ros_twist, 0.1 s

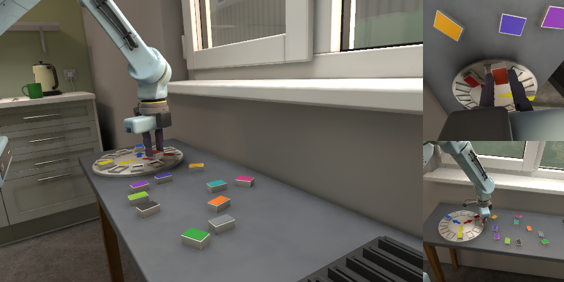R 529 -241 61, -1 0 -100, -94 -34 1, 23. Camera 299 -921 245, 48 85 -24, 86 -51 -7

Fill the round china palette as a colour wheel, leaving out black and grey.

twist: {linear: {x: 0.031, y: 0.063, z: -0.018}, angular: {x: -0.01, y: 0.00, z: -0.37}}
gripper: {position: 0.020}
